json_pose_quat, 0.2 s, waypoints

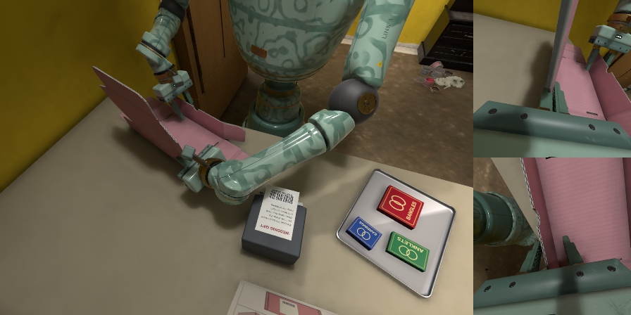R 370 -124 31, -5 30 -95, 100 7 -3, 41. L 513 40 59, 4 -92 -40, -100 -7 7, 2. Base. Camera 664 402 546, -42 -42 -81, -68 73 -3
{"right": {"position": [0.370, -0.124, 0.031], "rotation": [0.122, -0.676, -0.721, -0.092], "gripper": 0.041}, "left": {"position": [0.513, 0.040, 0.059], "rotation": [0.395, 0.624, -0.556, 0.382], "gripper": 0.002}, "base": [0.000, 0.000, 0.000]}

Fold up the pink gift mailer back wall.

{"right": {"position": [0.372, -0.126, 0.059], "rotation": [0.121, -0.676, -0.722, -0.087], "gripper": 0.070}, "left": {"position": [0.513, 0.040, 0.054], "rotation": [0.387, 0.626, -0.560, 0.380], "gripper": 0.000}}
